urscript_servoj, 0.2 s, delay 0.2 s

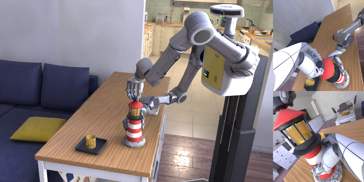R joints 7 18 -21 101 -145 33 -124, 575 -4 99, 23 85 -47, 97 -26 0, 73, tips 11 4 134, 25 92 136, 7 95 136, -11 95 131. L joints 117 43 -135 110 22 7 83, 575 -2 284, 0 0 -100, -25 97 0, 23, tips 15 -29 133, 25 -69 135, 7 -69 135, -11 -65 131. Torso joints 850. Base. Camera 935 1278 829, -25 -90 -36, -97 26 4
servoj([0.1178, 0.3190, -0.3681, 1.7674, -2.5350, 0.5812, -2.1651]) # right
rq_move(75) # right
set_thumb([0.011, 0.004, 0.134]) # right
set_index([0.025, 0.092, 0.136]) # right
set_middle([0.007, 0.095, 0.136]) # right
set_ring([-0.011, 0.095, 0.131]) # right
servoj([2.0446, 0.7456, -2.3623, 1.9261, 0.3882, 0.1305, 1.4409]) # left
rq_move(198) # left
set_thumb([0.015, -0.029, 0.133]) # left
set_index([0.025, -0.069, 0.135]) # left
set_middle([0.007, -0.069, 0.135]) # left
set_ring([-0.011, -0.065, 0.131]) # left
set_torso([0.850])
set_base([0.000, 0.000, 0.0000])

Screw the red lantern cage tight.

servoj([0.1178, 0.3201, -0.3710, 1.7648, -2.5315, 0.5771, -2.1667]) # right
rq_move(112) # right
set_thumb([0.010, 0.023, 0.134]) # right
set_index([0.024, 0.081, 0.135]) # right
set_middle([0.007, 0.089, 0.135]) # right
set_ring([-0.011, 0.091, 0.131]) # right
servoj([1.9280, 0.6080, -2.2926, 1.4526, -0.0139, 0.9476, 1.1268]) # left
rq_move(235) # left
set_thumb([0.008, -0.048, 0.128]) # left
set_index([0.024, -0.059, 0.132]) # left
set_middle([0.007, -0.063, 0.133]) # left
set_torso([0.851])
set_base([0.000, 0.000, 0.0006])
